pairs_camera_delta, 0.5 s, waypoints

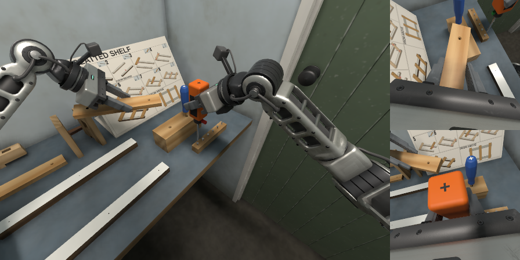R -2 -80 469, -61 6 79, 66 -51 55, 42. L -206 -83 486, 58 29 76, 33 77 -55, 43. Base. Camera 456, 0 -74 -68

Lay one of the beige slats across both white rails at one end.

R: position x=+0 y=+0 z=-1 grip=-40 | L: position x=-6 y=+39 z=-36 rotation rx=-3.4 ry=+16.5 rz=+21.0 grip=-10 | base forward=+0 left=+0 turn_left=+0.0
